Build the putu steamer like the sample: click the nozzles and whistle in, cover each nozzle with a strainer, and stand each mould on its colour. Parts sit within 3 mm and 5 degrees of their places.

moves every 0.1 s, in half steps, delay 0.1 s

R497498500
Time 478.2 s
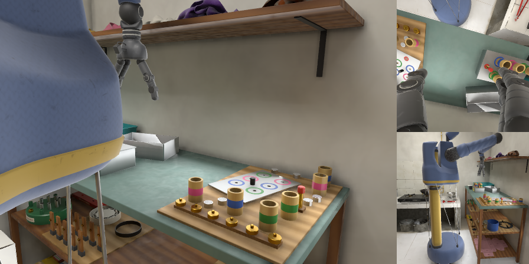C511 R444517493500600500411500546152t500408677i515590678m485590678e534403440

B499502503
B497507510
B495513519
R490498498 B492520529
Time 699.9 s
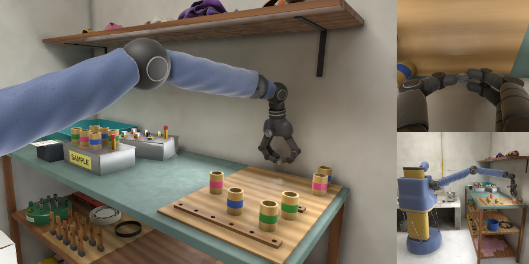C511 R575579506515598515427501568015t500479658i515516660m485519660e466495415

R402478542501464501500
R399476542500464503500m500496498
R400474541500464503500
R402476542500464503500
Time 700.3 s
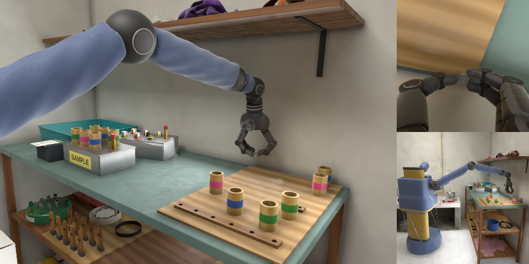C511 R554575516511598518411501546015t500479659i515516660m485519660e458480413

R403478541501464501500e469474514
R403476541501464501500
R400474541501462501500
R402476542500462503500
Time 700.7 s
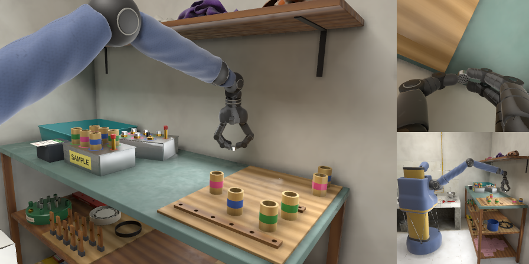C511 R533571525505598520402501521015t500479659i515516660m485519660e450470414

R403478541500464503500
R403478541501464501500
R402474542501464501500
R402476542500464500500
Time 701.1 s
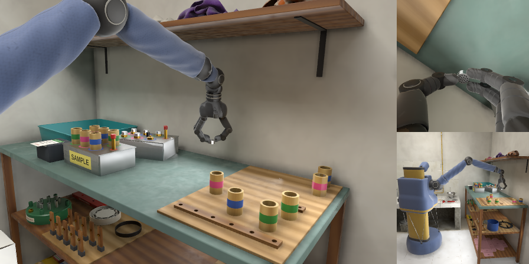C511 R512567535500598521400501494015t500479659i515516660m485519660e442465417

R402476542500464500500t500502499
R402478542500464503500m500497498
R402476542500464503500
R402476542501462501500m500496498
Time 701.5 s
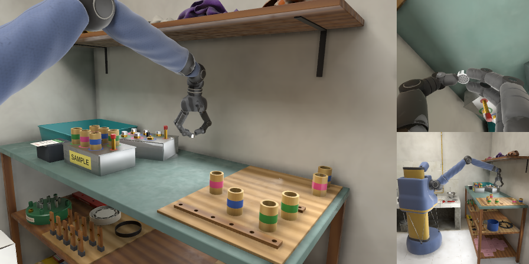C511 R491563544494598520405501468015t500479659i515516660m485519660e433461421

R400476544501462501500
R399476542501464501500
R402478542501464501500
R403478541501464501500
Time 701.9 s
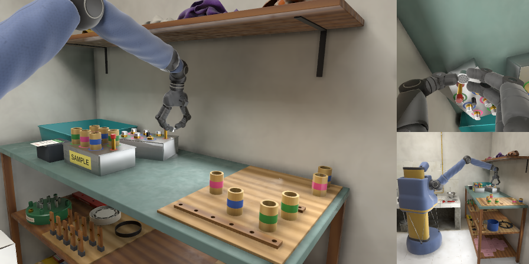C511 R473559553490598518416501446015t500479659i515516660m485519660e425460426

R403482541500464503500
R410500537500468503500
R426518533501472501500
R452528519501482501500
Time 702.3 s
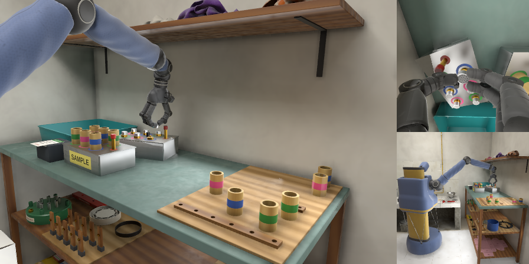C511 R451558563485598514434500425015t500479659i515516660m485519660e418462432

R474528508501492501500
R490516498501496501500
R497502497
hold
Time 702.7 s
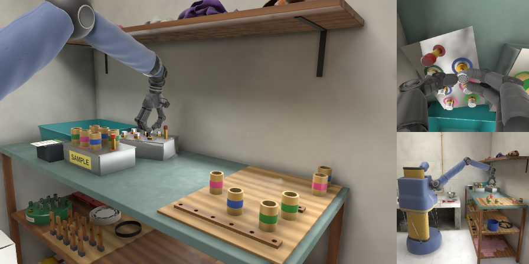C511 R446563565483598513440500420015t500479659i515516660m485519660e416464436

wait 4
R500496497
hold
hold
R499496499
hold
R499498499500500494500
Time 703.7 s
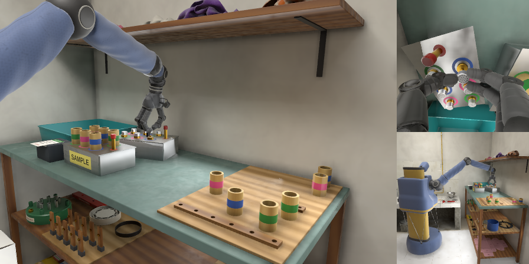C511 R446563566483598513439500420015t500479659i515516660m485519660e416464436

R499500499502500487500
R497502500500500486500
R499504499
R500506497500500497500
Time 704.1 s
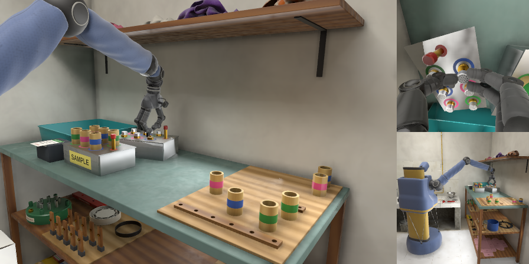C511 R446564566489599513440504420015t500479659i515516660m485519660e411463437

hold
hold
R497494497
hold
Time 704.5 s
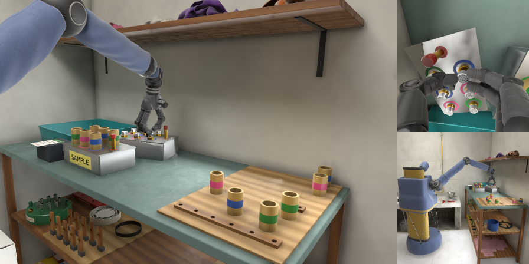C511 R446565566491599513440505420015t500479659i515516660m485519660e410463438

hold
R500500497
R500504497
R500510497
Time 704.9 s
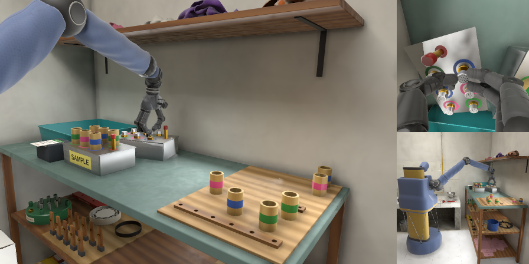C511 R446565566491599513440505420015t500479659i515516660m485519660e410463438

R500512497e500520517
R499510496
R497506497
hold
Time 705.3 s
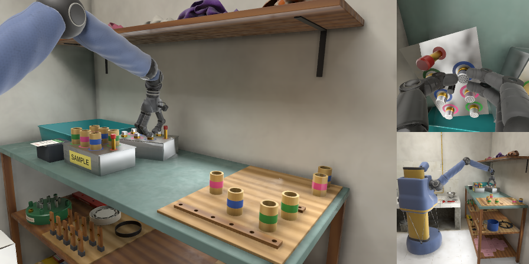C511 R446569566491599513440505420015t500479659i515516660m485519660e409464439

R500498497
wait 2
Rt500501500m500498499
R500496497t500500501i500499500m500499500
Rt500498500i500502500m500502500
R500494497t500497500i500503500m500503500
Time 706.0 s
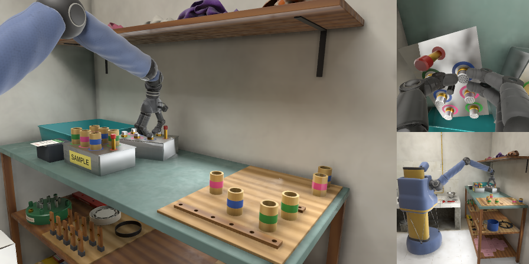C511 R446569566491599513440505420015t500479659i515516660m485519660e409464439

R499482496t500495500i500505500m500505500
R497468497t500497500i500506500m500503500
R497452497499500501500t500499500
R499446499496500504500
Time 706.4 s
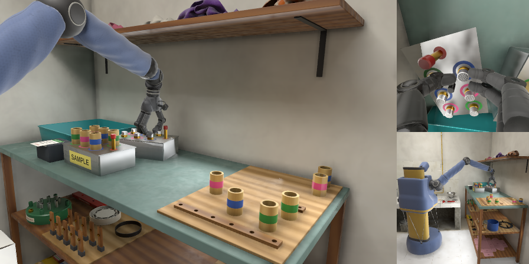C511 R446566566491599513440505420024t500475659i515520660m485522660e409463438

R500456497494500506500
R500468497496498504500
R500482497
hold
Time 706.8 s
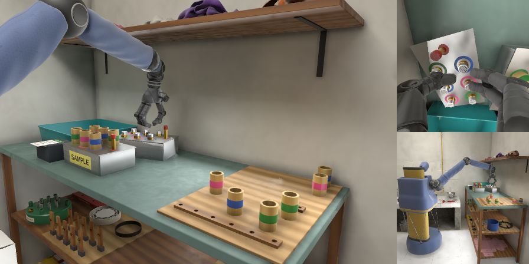C511 R446558566488599510440501420025t500475659i515523660m485523660e411464438

hold
Ri500501500m500501500
Rt500493507i500508507m500508507
Rt500472518i500529518m500529518
Rt500451519i500552519m500552519
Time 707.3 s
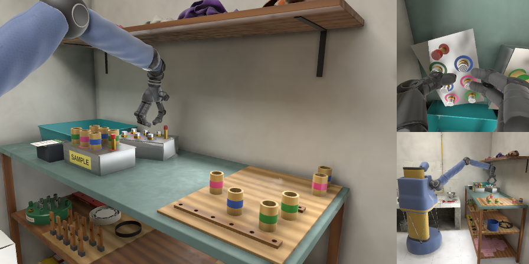C511 R446557566487599510440500420033t500471663i515527664m485527664e412464438

Rt500448511i500557510m500557510
Rt500464502
Rt500478497i500520497m500520497
Rt500489497
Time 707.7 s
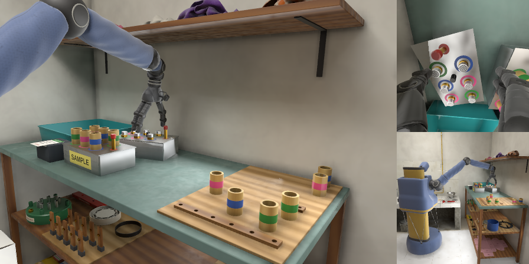C511 R446557566487599510440500420148t500416679i515586679m485587679e412464438

hold
R499494496t500503499i500496500m500496500
R503484483503500497500t500512500i500488500m500488500
R512472466507500496500t500512500
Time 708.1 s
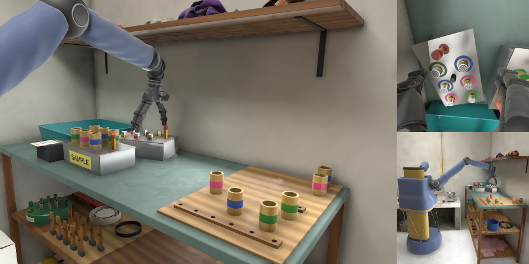C511 R446557566488599510440501420152t500411677i515587679m485588679e412464438

R522470440516500493500t500510499i500490499m500490499
R532482416521500493500t500507499i500490499m500490499
R538508407520500495500t500506500i500489500m500489500e523442417
R541532407514500497500t500506500i500488500m500488500e549466424
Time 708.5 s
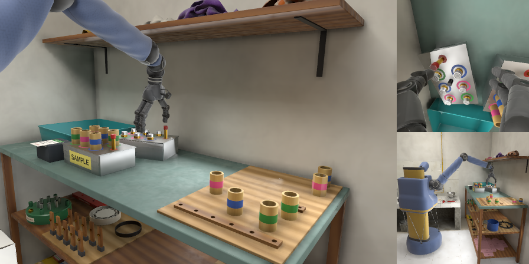C511 R452553552492597522440513421125t500425676i515572678m485572678e410450425

R542552414507498502500t500506500i500488500m500488500e575490433
R542556417504498504500t500507500i500488500m500488500e589504436
R542544412503498506500t500508500i500488500m500488500e582506438
R543524406501498507500t500508500i500488500m500488500e562502437
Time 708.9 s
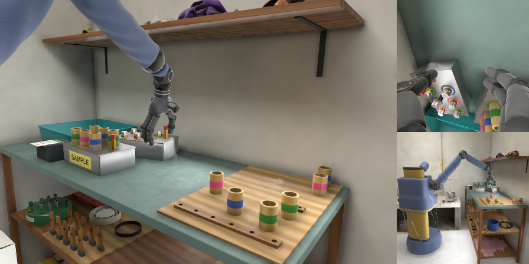C511 R461565535490595529441517421103t500432677i515558678m485558678e424444407

R545506403503500509500t500509500i500488500m500488500e551498437
R550498405503500509500t500509500i500488500m500488500e548498434
R552494405503498509500t500510500i500488500m500488500
R554496406501498507500t500509500i500488500m500488500
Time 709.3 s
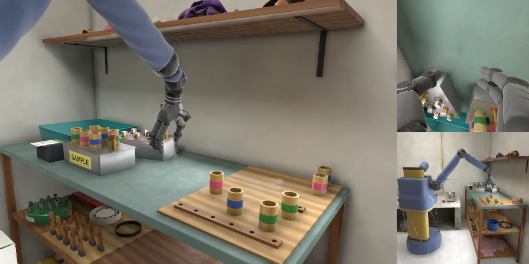C511 R471567515484594531441516421079t500443677i515544678m485544678e435442390

R558494405501498507500t500511500i500495500m500495500
R558494405503498509500t500512500i500495500m500495500
R558494408503498509500t500512500e539512440
R561496408503500509500t500501500i500498500m500499500e536514445
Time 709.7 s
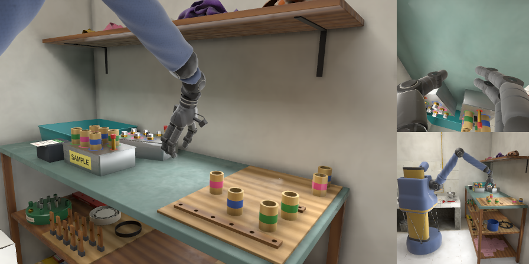C511 R483566495478592534441515421057t500456677i515536678m485536678e443442373

R565494412503500509500t500502499i500496499m500496499
R566494413501498510500t500504500i500499500m500499500
R571496418498498510500t500505500
R575500422496498513500t500504500i500501500
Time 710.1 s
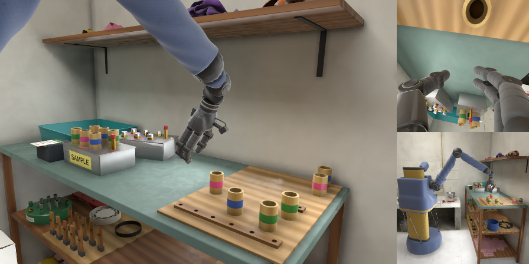C511 R497566477471589535440512421050t500461676i515533678m485533678e450444359

R576504432494500514500t500501500i500499500m500499500
R574508445493500515500t500502500i500501500m500501500
R559506460494500511500
R537504478496500507500i500501500m500501500
